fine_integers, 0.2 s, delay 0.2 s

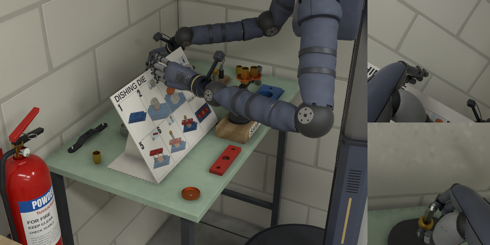R 661 -189 93, 29 28 -91, 71 -70 1, 12, tips 16 29 124, 16 66 125, 7 45 64, -10 43 57, -22 42 52. L 476 133 302, 36 -91 -18, -90 -29 -32, 96, tips 15 12 123, 21 -106 124, 4 -106 125, -13 -107 122, -28 -104 102. Base. Camera 80 1583 989, 21 -83 -51, -97 -24 -2
66050,-18873,9289,-27085,-11339,-5796,1164,1567,2851,12427,1580,6575,12534,666,4456,6405,-1029,4259,5720,-2159,4154,5184,47639,13261,30220,15041,-14305,15647,9600,1503,1195,12310,2112,-10563,12425,395,-10616,12531,-1257,-10692,12154,-2813,-10436,10223,0,0,0

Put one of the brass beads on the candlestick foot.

66011,-18821,5413,-27090,-11337,-5815,0,1608,3353,12315,1640,6052,12419,661,4416,6363,-1037,4262,5710,-2116,4154,5196,47606,13249,30232,15038,-14306,15647,9600,1502,1195,12310,2112,-10562,12425,395,-10616,12531,-1257,-10692,12153,-2813,-10436,10223,0,-1,0
